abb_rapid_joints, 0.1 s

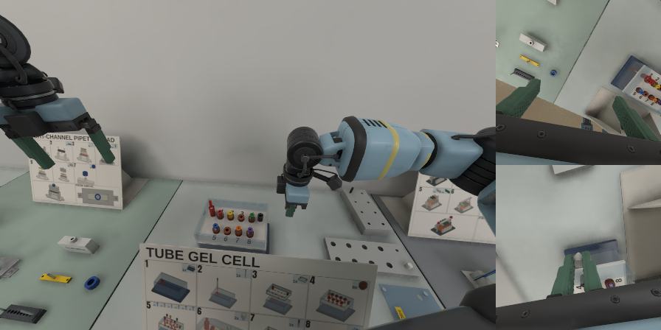R joints 116 43 -98 113 -85 86 -4, 435 -183 1016, 0 -1 -100, -96 28 0, 13. L joints 129 47 -87 87 -76 109 -137, 505 298 1201, 0 0 -100, 0 -100 0, 110. Torso joints 472. Base. Camera 155 -15 1406, 79 -13 -60, -17 -99 0
T_ROB_R: MoveAbsJ [116.2,43.2,-98.1,113.2,-85.3,85.9,-4.4], vmax, fine, tool0;
T_ROB_R: g_MoveTo 13.4;
T_ROB_L: MoveAbsJ [129.1,46.5,-87.3,86.6,-76.0,108.6,-137.2], vmax, fine, tool0;
T_ROB_L: g_MoveTo 110.0;
Set_torso [471.5];
Set_base [0.0,0.0,0.0];

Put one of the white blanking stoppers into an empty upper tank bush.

T_ROB_R: MoveAbsJ [117.1,32.5,-96.7,106.0,-83.4,86.4,-1.0], vmax, fine, tool0;
T_ROB_R: g_MoveTo 0.0;
T_ROB_L: MoveAbsJ [129.3,46.6,-87.2,86.6,-75.9,108.7,-137.2], vmax, fine, tool0;
Set_torso [470.6];
Set_base [-0.1,0.1,0.0];
